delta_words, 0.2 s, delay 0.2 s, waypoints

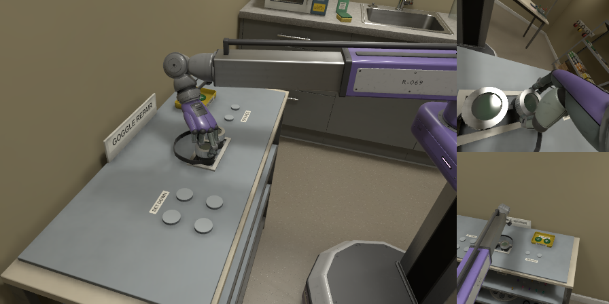R -34 566 775, 0 100 0, 60 0 -80, 52, tips 15 13 122, 24 80 123, 6 80 123, -8 29 65, -17 31 57. Base. Camera 1467, 3 60 80, 100 -5 0

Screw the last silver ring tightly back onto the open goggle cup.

R right 0 cw 35 close 14t503530492i499486499m499482495r500500498l501500501 B500500500
